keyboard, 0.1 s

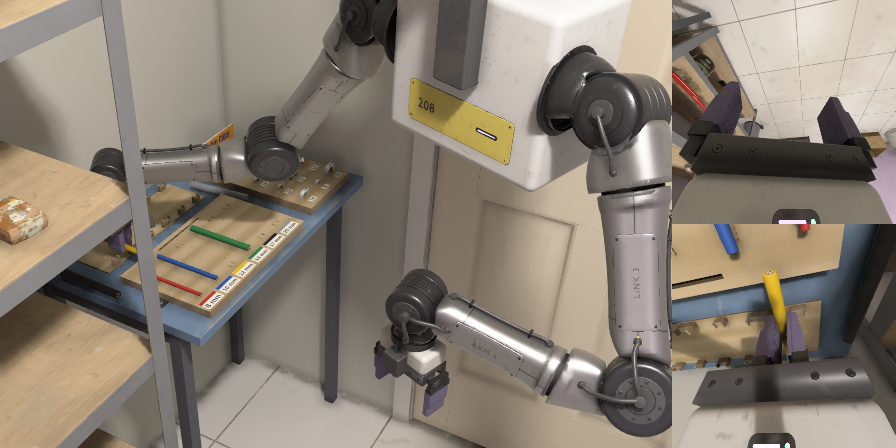R -433 1053 1445, 0 100 1, -48 1 -88, 11. L 131 971 960, 0 100 0, 66 0 -75, 94. Base. Camera 1903, 1 57 82, 100 -2 0

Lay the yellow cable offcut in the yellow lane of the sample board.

R> d21 x11
